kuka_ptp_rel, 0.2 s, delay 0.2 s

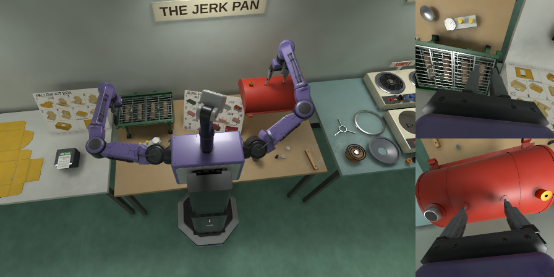R joints 134 61 64 75 -20 -139 64, 512 -448 477, -1 0 -100, -3 100 0, 83. L joints 119 85 68 94 -47 -118 51, 456 513 314, 0 0 -100, -4 100 0, 25. Torso joints 795. Base. Camera -479 35 1591, 48 -4 -88, -8 -100 0

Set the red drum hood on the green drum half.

R: PTP_REL {A1 2.34, A2 -1.28, A3 -0.40, A4 5.75, A5 2.16, A6 2.10, A7 5.27}
R: GRIP(94.0)
L: PTP_REL {A1 0.05, A2 -0.06, A3 0.04, A4 -0.08, A5 0.12, A6 -0.15, A7 0.06}
SET_torso({t1 -0.9})
